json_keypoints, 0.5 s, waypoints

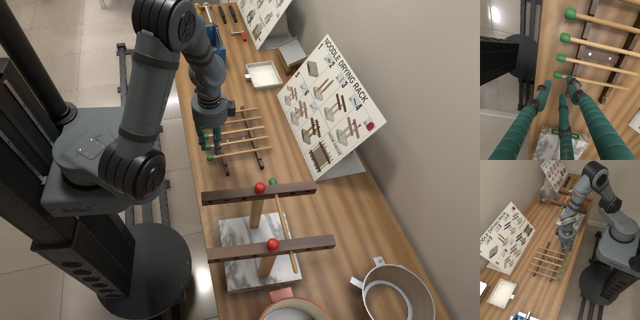R 346 163 93, 0 -1 -100, 45 89 -1, 38. Base. Camera 358 -462 900, 7 57 -82, 100 -8 3
{"arm": {"points": [346.1, 163.9, 212.5, 332.6, 136.8, 92.8, 358.7, 188.7, 92.2]}, "base": [0.0, 0.0, 0.000]}

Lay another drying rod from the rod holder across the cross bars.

{"arm": {"points": [337.0, 165.0, 141.1, 326.0, 136.8, 21.4, 347.5, 190.8, 20.8]}, "base": [0.0, 0.1, 0.000]}
